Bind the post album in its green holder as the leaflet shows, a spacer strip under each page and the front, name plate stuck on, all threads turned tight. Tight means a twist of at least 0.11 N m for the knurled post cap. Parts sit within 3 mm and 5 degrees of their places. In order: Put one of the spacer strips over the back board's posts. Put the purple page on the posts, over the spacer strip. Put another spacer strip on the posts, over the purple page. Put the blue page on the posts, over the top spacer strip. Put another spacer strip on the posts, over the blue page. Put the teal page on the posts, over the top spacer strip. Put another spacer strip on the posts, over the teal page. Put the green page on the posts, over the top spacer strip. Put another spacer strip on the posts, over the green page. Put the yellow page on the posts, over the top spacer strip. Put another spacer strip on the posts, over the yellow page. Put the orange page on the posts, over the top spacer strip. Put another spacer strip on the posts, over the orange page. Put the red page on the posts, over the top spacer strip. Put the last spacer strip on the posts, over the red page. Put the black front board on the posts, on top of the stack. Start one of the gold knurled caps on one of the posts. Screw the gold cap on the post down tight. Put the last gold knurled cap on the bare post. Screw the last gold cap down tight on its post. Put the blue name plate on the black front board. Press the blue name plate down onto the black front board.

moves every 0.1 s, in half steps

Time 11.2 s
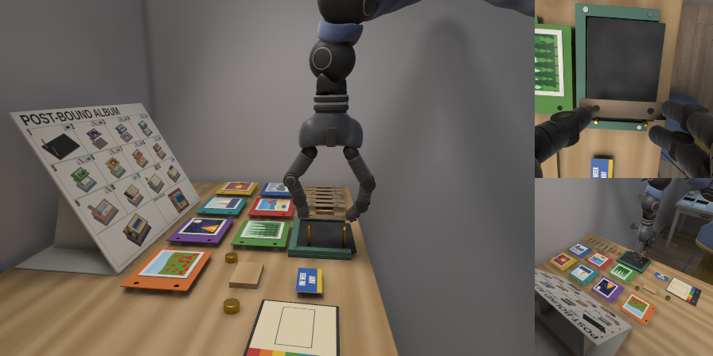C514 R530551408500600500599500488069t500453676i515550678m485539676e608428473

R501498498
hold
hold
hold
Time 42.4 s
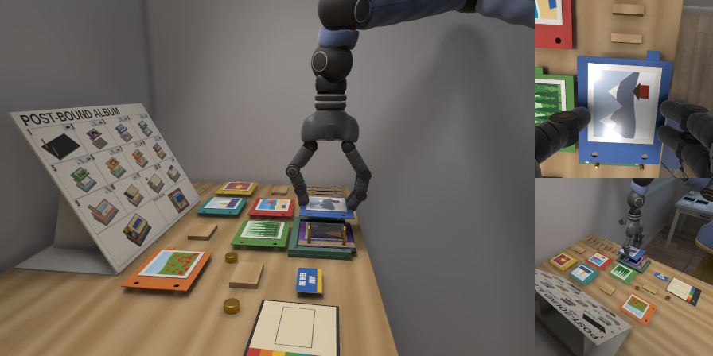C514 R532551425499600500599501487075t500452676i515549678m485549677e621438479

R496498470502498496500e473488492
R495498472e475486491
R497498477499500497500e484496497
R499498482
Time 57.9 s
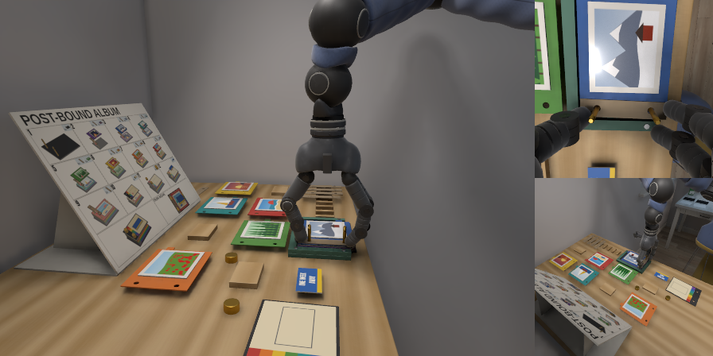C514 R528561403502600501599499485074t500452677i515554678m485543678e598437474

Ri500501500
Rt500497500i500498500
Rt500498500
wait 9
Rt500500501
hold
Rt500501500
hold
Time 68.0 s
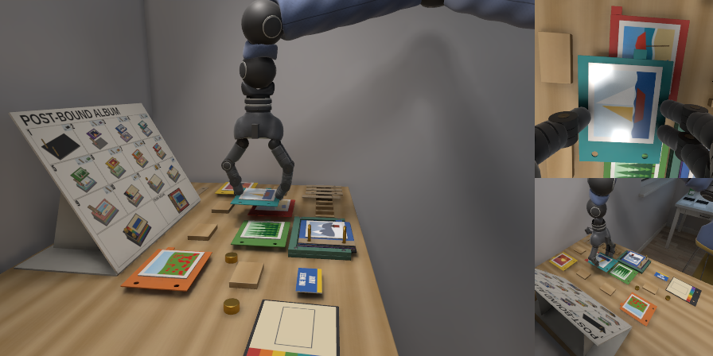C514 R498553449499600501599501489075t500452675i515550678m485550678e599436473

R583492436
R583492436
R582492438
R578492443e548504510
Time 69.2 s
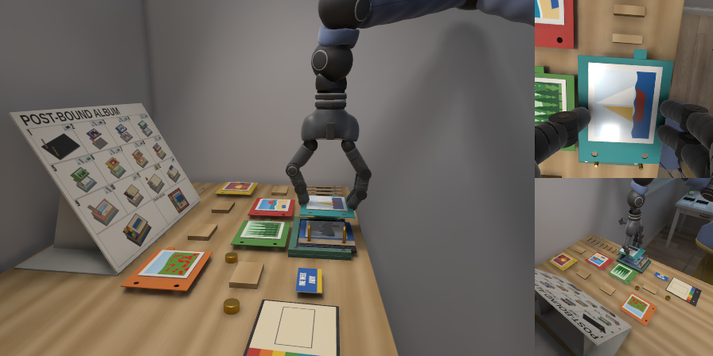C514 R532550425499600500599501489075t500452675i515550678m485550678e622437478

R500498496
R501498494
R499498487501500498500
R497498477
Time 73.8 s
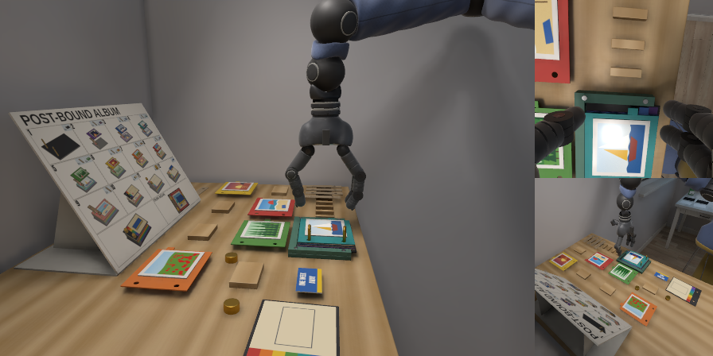C514 R533555440502600499599498488085t500445677i515553678m485553678e628441480

R510498594e550526511
R511498597502500501500e549522509
R511498597e543518506
R510496596504502502500e537518506
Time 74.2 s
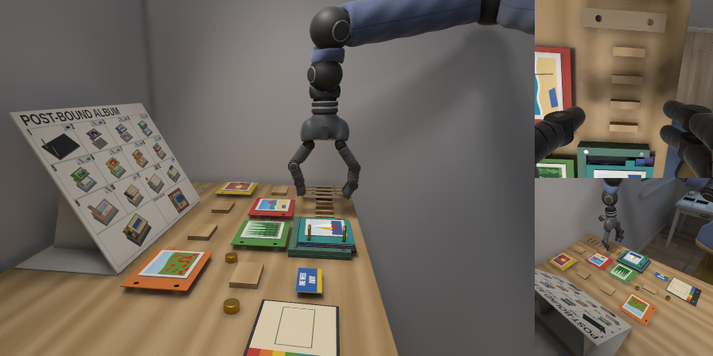C514 R535555461501600499599499488085t500445677i515553678m485553678e638445482

R510498590504502502500e529518504
R508500580e518516504
R506500566e512512503
R506502551e505510502
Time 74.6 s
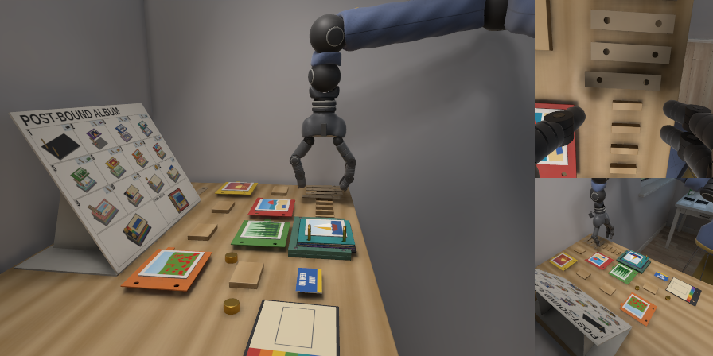C514 R536555479500600499599499487085t500445677i515553678m485553678e642448482

R504500530e504506502
R501498512
hold
hold
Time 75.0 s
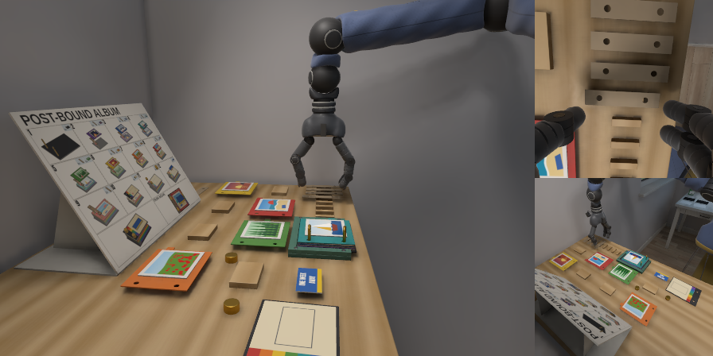C514 R537556484500600500599500487085t500445677i515553678m485553678e643448482

R500508500
R500522504501498503500
R501528503
R503526499
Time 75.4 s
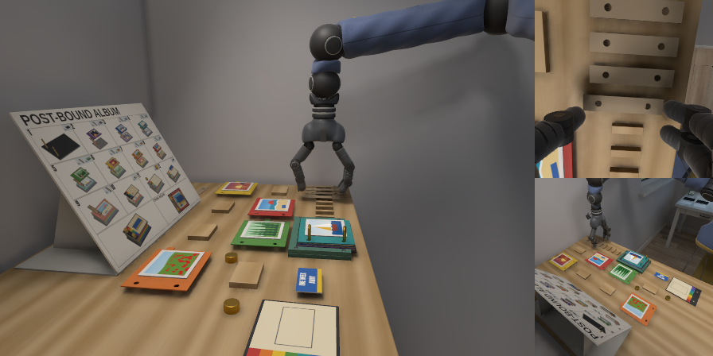C514 R537560485500600500599500488085t500445677i515553678m485553678e643450483

R501520498
R499514497
R502506496500500500500
R502500496
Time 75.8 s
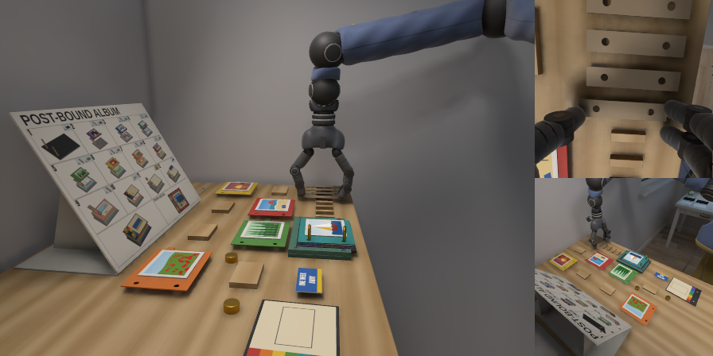C514 R537564485500600500599500488085t500446676i515553678m485553678e642452483

hold
Rt500501500
Rt500504500i500495501m500496500
Rt500505500m500495500
Rt500505500m500495500
Rt500505500i500495500m500495498
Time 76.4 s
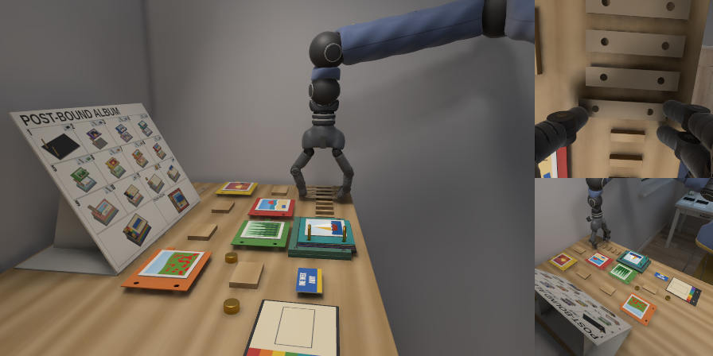C514 R537564485500600500599500488078t500450676i515552678m485548678e642452483

Rt500505497i500495500m500496497
hold
Rt500502500i500498500m500498499
Rt500505502i500495500m500496500
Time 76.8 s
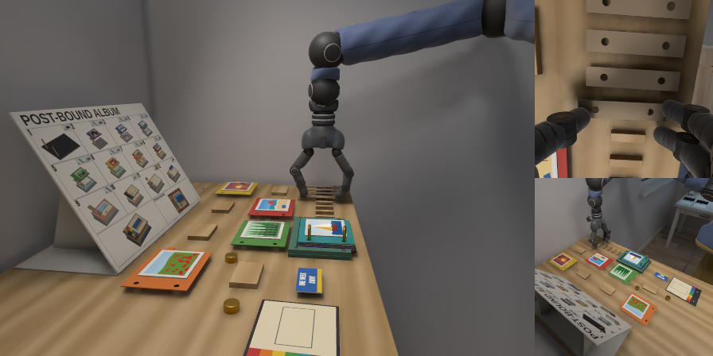C514 R537564485500600500599500488073t500452675i515551678m485544675e642452483

Rt500508502i500493500m500494500
Rt500508500
Rt500508499i500493500m500496498
R503490497
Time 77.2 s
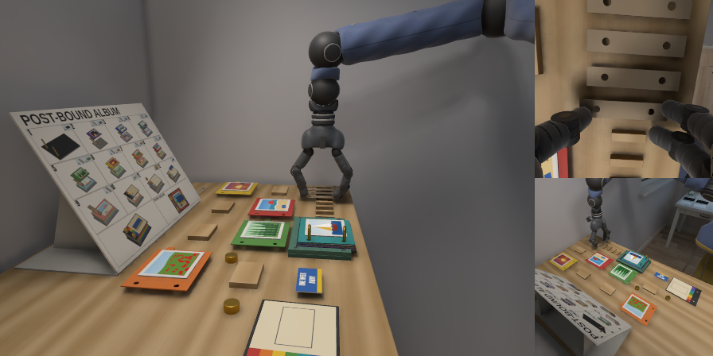C514 R537564485500600500599500488068t500453676i515551678m485538675e642452483

R502478495m500499499
R499462488e502486496
R497456477
R497462453
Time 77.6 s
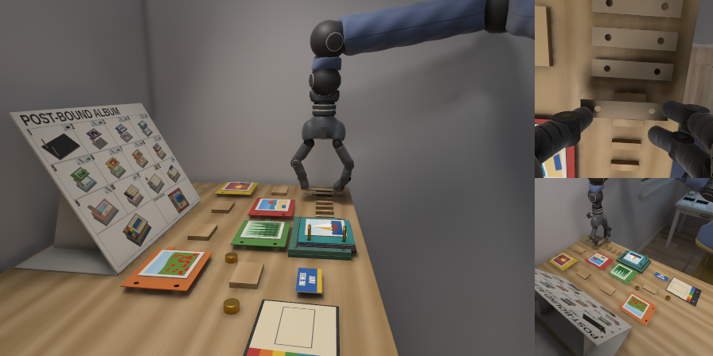C514 R536558483499600500599501488068t500454676i515551678m485538674e643449482

R494472430
R492482411e482484496
R490488399
R490492395
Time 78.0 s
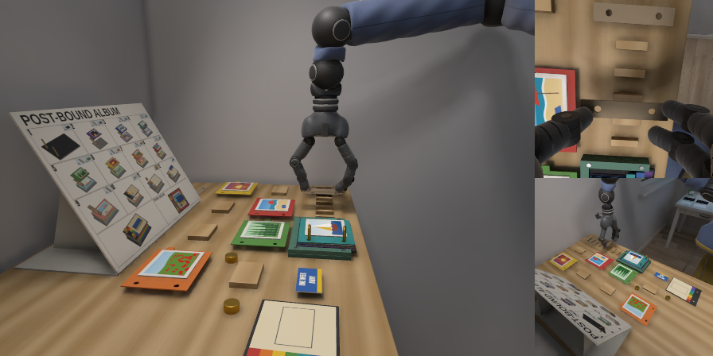C514 R535554465499600501599501488068t500454676i515551678m485538674e640445482

R491492393
R491492393e463480494
R491492393
R490492390
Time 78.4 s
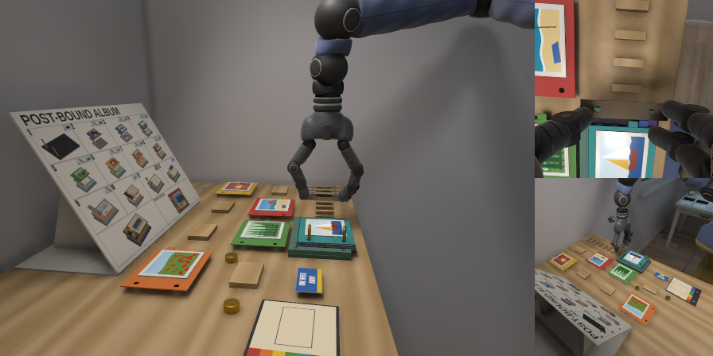C514 R533552440499600501599501488068t500454676i515551678m485538674e631441480

R491492393e448482490
R491492397e447478487
R490492404e447480487
R492492415
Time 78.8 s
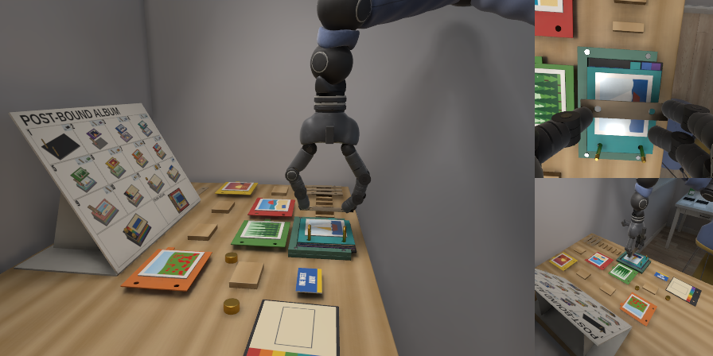C514 R531552421500600501599501488068t500454676i515551678m485538674e618435477

R492494429
R495496443
R497496457
R499496473
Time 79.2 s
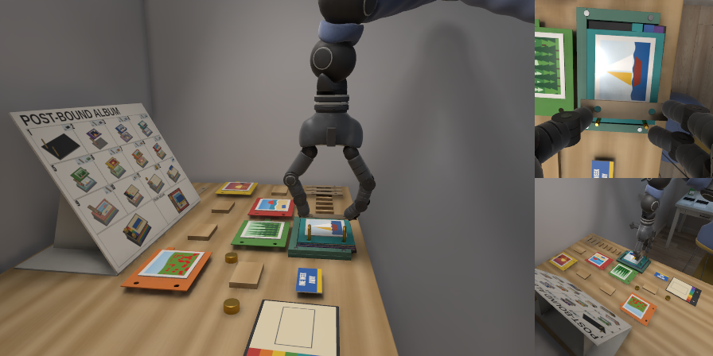C514 R530551408500600500599500488068t500454676i515551678m485538674e609432475

hold
hold
hold
R496498485501500498500
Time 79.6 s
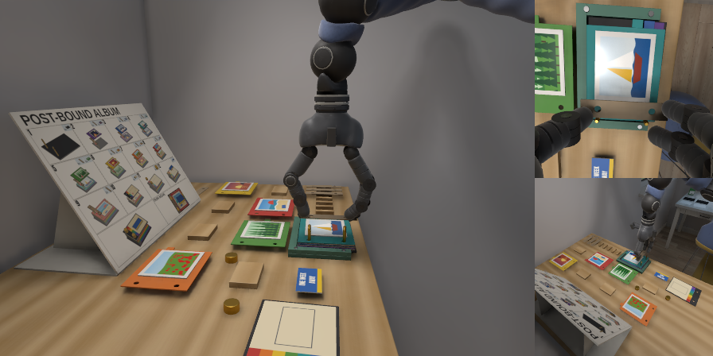C514 R530551408500600500599500488068t500454676i515551678m485538674e609432474

R493498473e474490490
R493500471501500498500
R496500479499500497500
R499502488
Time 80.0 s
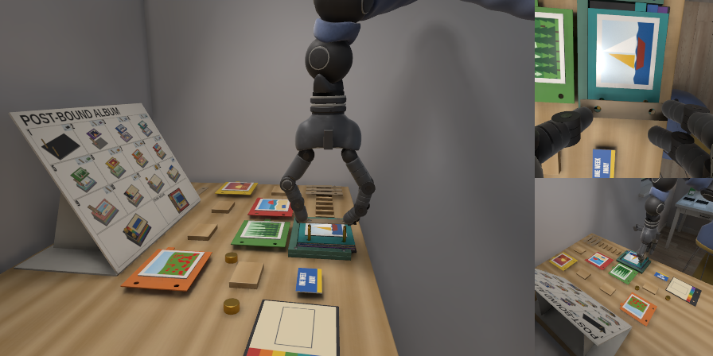C514 R528552403502600500599499488068t500454676i515551678m485538674e602430472

R500502496
R502504496
R502506496
R501506498
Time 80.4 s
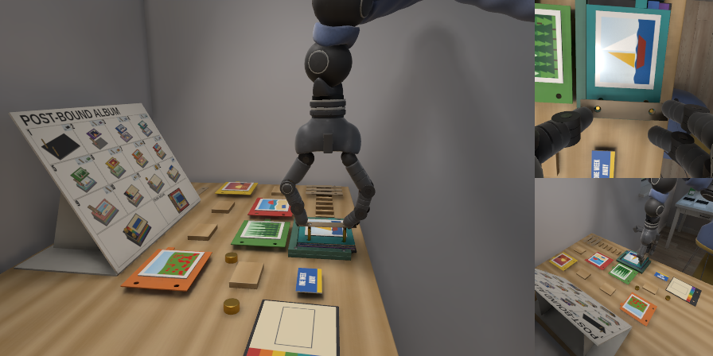C514 R528553403502600500599498488068t500454676i515551678m485538674e601431472

R501506498
R501506498
R501506498
R499504497
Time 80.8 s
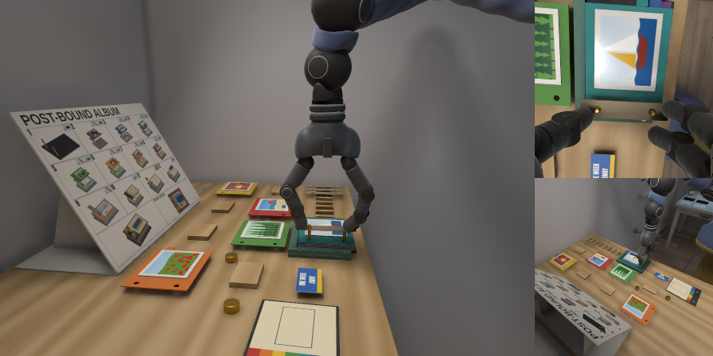C514 R528555403502600500599498488068t500454676i515551678m485538674e601432473

hold
R502498496
hold
hold
hold
